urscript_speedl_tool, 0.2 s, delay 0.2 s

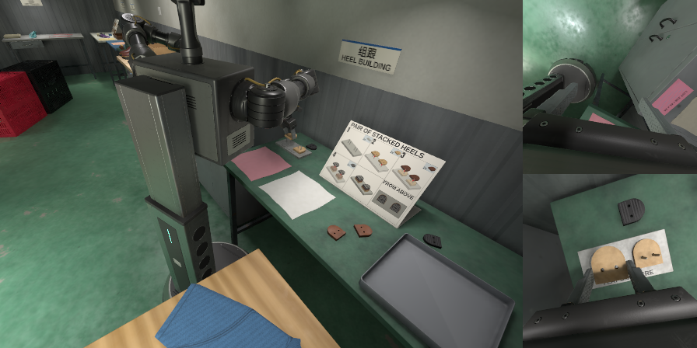R 183 638 1271, 29 94 18, 55 -1 -83, 57. L -350 483 1304, 0 100 0, 57 0 82, 110. Base. Camera 723, 2 59 81, 100 -3 0

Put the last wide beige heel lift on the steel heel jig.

speedl(in_tool([0.000, -0.009, 0.001, 0.00, 0.00, 0.00]), a=5) # right
rq_move(141) # right
speedl(in_tool([0.000, 0.000, 0.000, 0.00, 0.00, 0.00]), a=5) # left
rq_move(0) # left
set_base([0.000, 0.000, 0.00])
